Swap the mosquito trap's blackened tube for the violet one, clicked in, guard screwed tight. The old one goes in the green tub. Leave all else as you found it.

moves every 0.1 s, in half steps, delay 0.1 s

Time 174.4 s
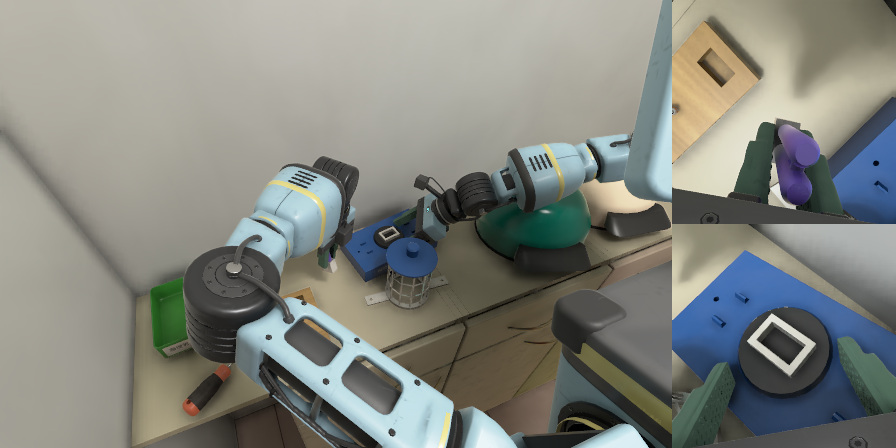C545 R525664398431570516521498598080e636600381 L489654375491600500572507569016e466585304

L560486543505594481500e513508518
L560488541509594481500e513510518
L560490543515594482500
L560490543517592485500
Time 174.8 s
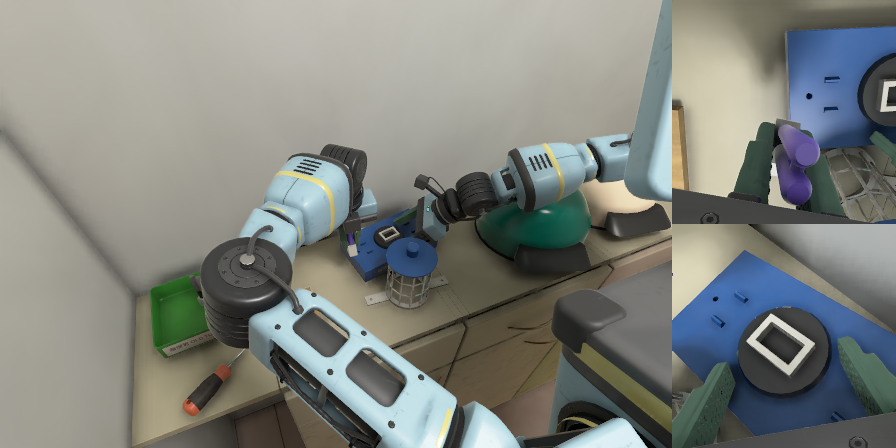C545 R525664398431570516521498598080e636600381 L503651384508599507600491504016e469588308

L560488543522592488500
L560490541526590488500e515518521
L555496538528584491500e516518523
L549504535528576492500e515522519
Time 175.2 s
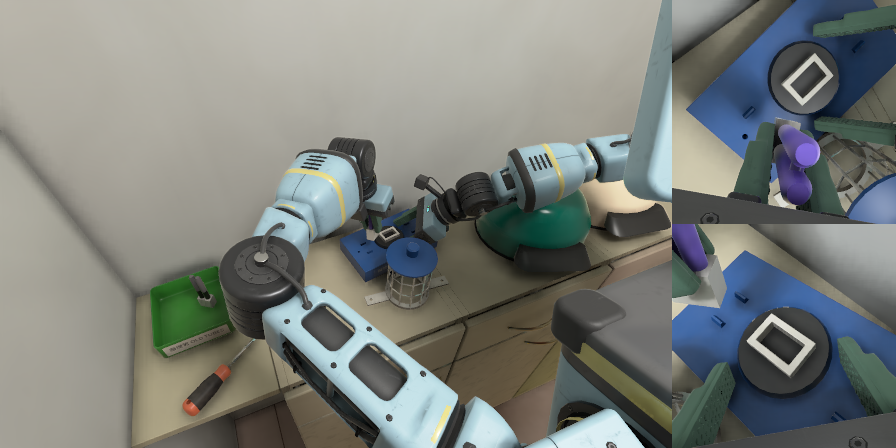C545 R525664398431570516521498598080e636600381 L516649393524596514579489439016e473592313

L540518529523562496500
L533528522519548497500
L520520515514532498500
L512502510511518498500
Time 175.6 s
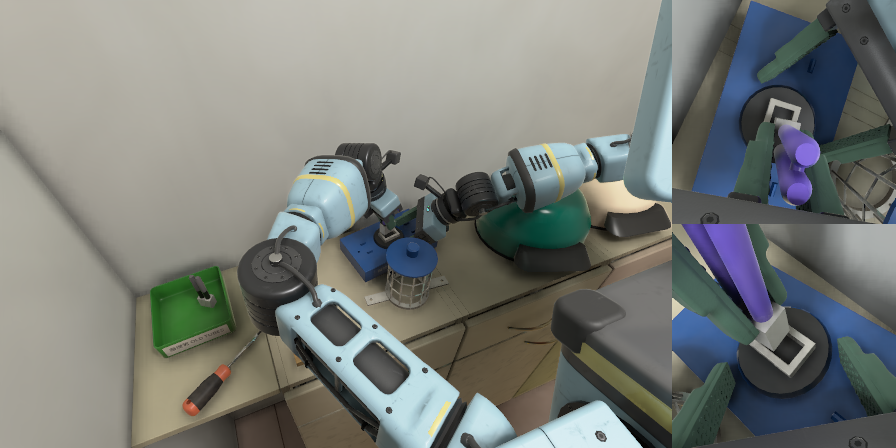C545 R525664398431570516521498598080e636600381 L523653398533593517550498414016e475598316

L506496503504508499500
L502500500
hold
hold
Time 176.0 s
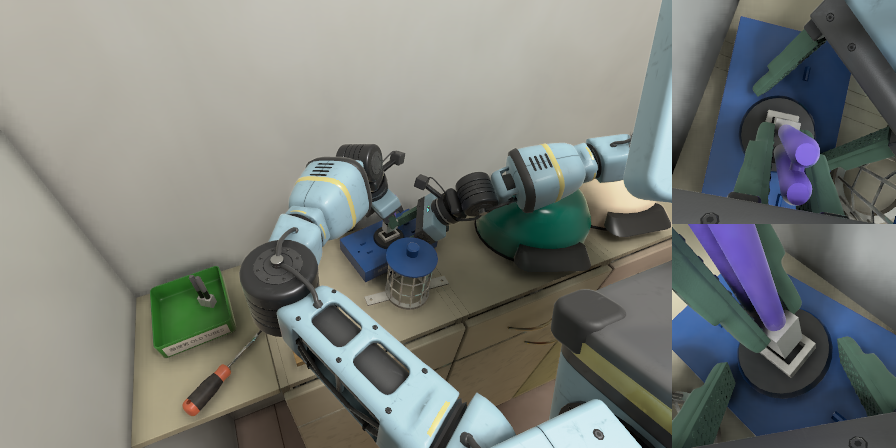C545 R525664398431570516521498598080e636600381 L524652398534592518547500412016e476598317

L498504500
L498508500
L498512502500500498500
L500516502
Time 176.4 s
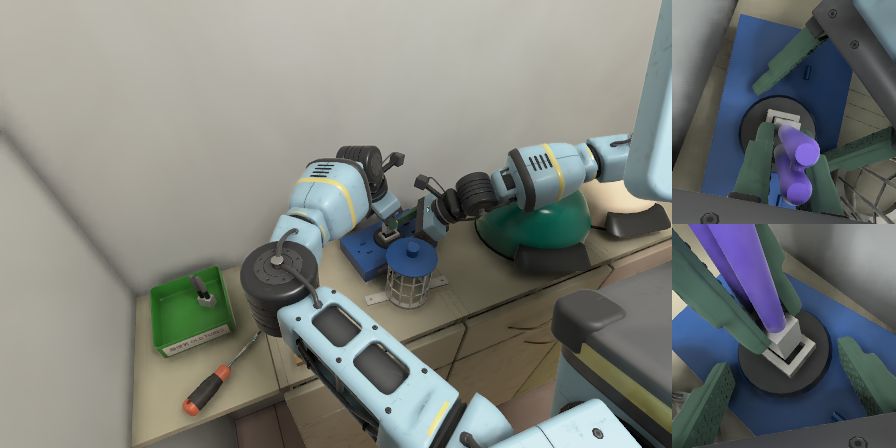C545 R525664398431570516521498598080e636600381 L524654398534592518547500412016e476599317

L500518500
L500518500
L498520500
L500522500
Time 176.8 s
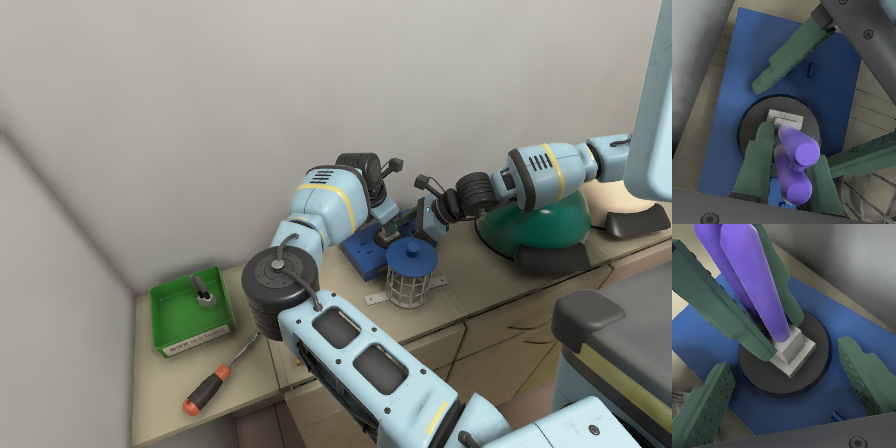C545 R525664398431570516521498598080e636600381 L524657398535592518547499412016e476601316

L500526500
L500536500
L500542500
L500544500
